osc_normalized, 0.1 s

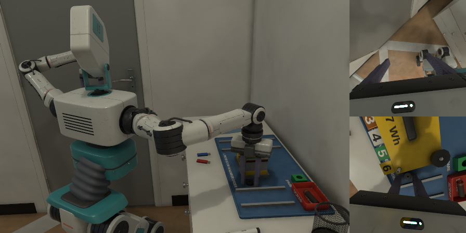R 117 -635 21, 0 0 -100, 11 -99 0, 34. L 334 338 157, 0 0 -100, 0 -100 0, 128. Base. Camera -716 -867 610, 79 50 -37, 52 -85 -6

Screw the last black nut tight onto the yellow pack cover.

[0.000, 0.000, 0.000, -0.001, -0.001, 0.013, 0.72, 0.000, 0.000, 0.000, 0.000, 0.000, 0.000, -1.00, 0.000, 0.000, 0.000]
